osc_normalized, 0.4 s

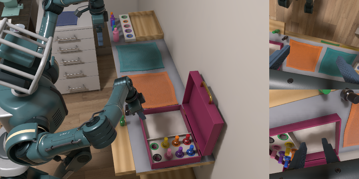R 491 -46 921, 38 0 -92, 0 100 0, 37. L 347 254 1155, 0 0 -100, 0 100 0, 110. Base. Camera 318 -872 1910, 12 70 -70, 99 -17 -1

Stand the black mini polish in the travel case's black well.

[-0.226, 0.477, -0.014, 0.000, 0.000, 0.000, 0.32, 0.000, 0.000, 0.000, 0.000, 0.000, 0.000, -1.00, 0.000, 0.000, 0.000]
